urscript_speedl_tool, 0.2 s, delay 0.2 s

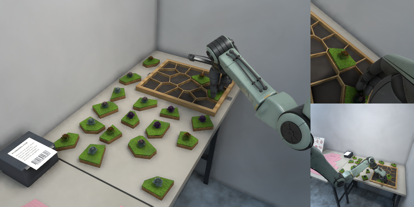R 252 626 946, 0 100 0, 46 0 89, 40, tips 19 26 149, 31 84 150, 8 85 150, -13 49 72. Base. Camera 671, 1 59 80, 100 -2 0

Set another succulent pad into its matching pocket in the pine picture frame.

speedl(in_tool([-0.001, -0.001, -0.050, 0.00, 0.00, 0.00]), a=5)
rq_move(164)
set_thumb([-0.001, 0.014, 0.000])
set_index([0.000, 0.000, 0.000])
set_middle([0.000, 0.000, 0.000])
set_ring([0.000, -0.001, 0.005])
set_base([0.000, 0.000, 0.00])
